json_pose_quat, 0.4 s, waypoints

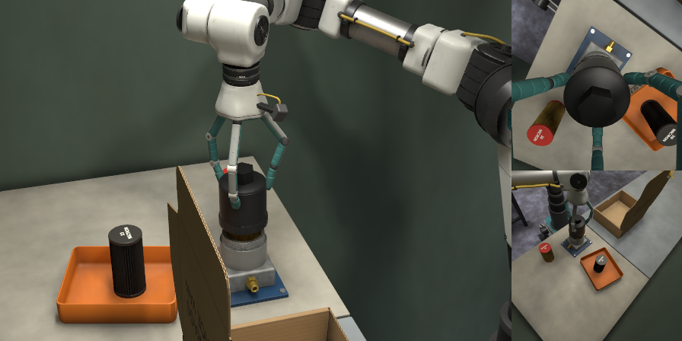R 503 -158 1012, 0 0 -100, 99 17 0, 74, tips 0 -44 198, 38 23 199, -36 22 199. Base. Camera 673 1050 1739, -14 -86 -49, -99 16 0
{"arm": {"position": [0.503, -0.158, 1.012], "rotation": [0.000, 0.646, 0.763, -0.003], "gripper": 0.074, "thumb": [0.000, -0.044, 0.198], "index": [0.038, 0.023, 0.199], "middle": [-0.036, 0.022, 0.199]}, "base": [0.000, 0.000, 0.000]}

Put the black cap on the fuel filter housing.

{"arm": {"position": [0.502, -0.158, 0.984], "rotation": [0.000, 0.646, 0.764, -0.002], "gripper": 0.059, "thumb": [0.000, -0.010, 0.191], "index": [-0.006, -0.003, 0.184], "middle": [0.007, -0.002, 0.185]}}
